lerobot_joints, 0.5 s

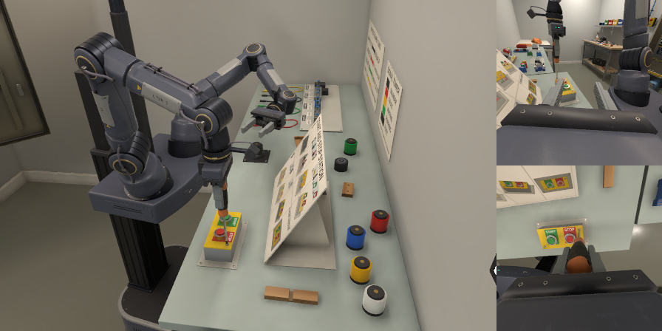R joints -15 11 -27 96 -15 71 163, 419 -331 212, 0 1 -100, 17 -99 -1, 32. L joints 47 54 64 108 23 54 73, 386 12 230, -25 -97 -8, -97 25 0, 56. Torso joints 520. Base. Camera 757 -1015 769, -31 80 -52, 94 33 -4
{"right_j1.pos": -15.1, "right_j2.pos": 11.5, "right_j3.pos": -27.1, "right_j4.pos": 95.5, "right_j5.pos": -14.8, "right_j6.pos": 70.9, "right_j7.pos": 163.5, "right_grip.pos": 29, "left_j1.pos": 46.7, "left_j2.pos": 54.2, "left_j3.pos": 63.9, "left_j4.pos": 108.4, "left_j5.pos": 22.8, "left_j6.pos": 54.2, "left_j7.pos": 72.5, "left_grip.pos": 51, "t1.pos": 520.1, "forward.pos": 0.0, "left.pos": 0.0, "turn_left.pos": 0.0}

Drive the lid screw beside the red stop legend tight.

{"right_j1.pos": -13.5, "right_j2.pos": 11.3, "right_j3.pos": -25.1, "right_j4.pos": 94.3, "right_j5.pos": -15.2, "right_j6.pos": 72.3, "right_j7.pos": 147.4, "right_grip.pos": 0, "left_j1.pos": 46.7, "left_j2.pos": 54.2, "left_j3.pos": 63.9, "left_j4.pos": 108.4, "left_j5.pos": 22.8, "left_j6.pos": 54.2, "left_j7.pos": 72.5, "left_grip.pos": 51, "t1.pos": 520.1, "forward.pos": 0.0, "left.pos": 0.0, "turn_left.pos": 0.0}
